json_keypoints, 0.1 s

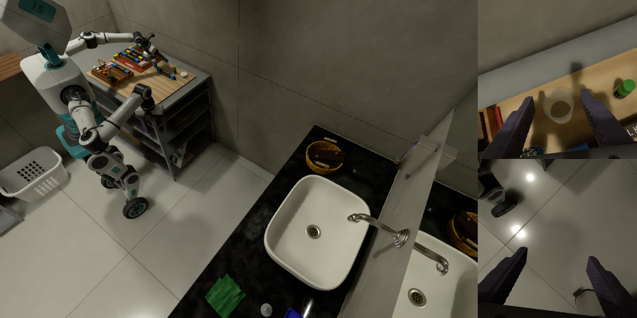R 278 -470 1033, 0 0 -100, 74 -67 0, 87. L 772 272 915, 57 -4 -82, -7 -100 0, 67. Base. Camera -34 -1420 2007, 42 43 -80, 73 -68 1
{"right": {"points": [278.0, -470.8, 1153.1, 238.5, -434.4, 1033.3, 317.2, -506.1, 1032.9]}, "left": {"points": [704.0, 276.8, 1013.2, 769.1, 228.5, 914.8, 775.4, 314.9, 914.6]}, "base": [0.0, 0.0, 0.000]}

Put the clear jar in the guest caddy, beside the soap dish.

{"left": {"points": [703.8, 276.7, 991.1, 769.1, 228.5, 892.7, 775.4, 314.9, 892.6]}}
